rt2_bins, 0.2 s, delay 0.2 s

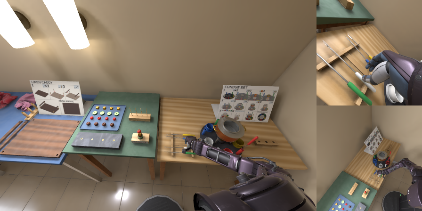R 393 -312 64, 0 1 -100, 97 -24 0, 19, tips 12 24 105, 17 55 105, 3 55 105, -10 55 103, -23 56 92. Base. Head -17 47. Camera 126 -27 821, 65 -20 -73, -29 -96 0

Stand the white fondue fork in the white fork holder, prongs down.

0 127 128 112 126 127 126 196 128 128 128 128 128 128 128 128 128 128 128 128 128 128 128 128 128 128 128 128
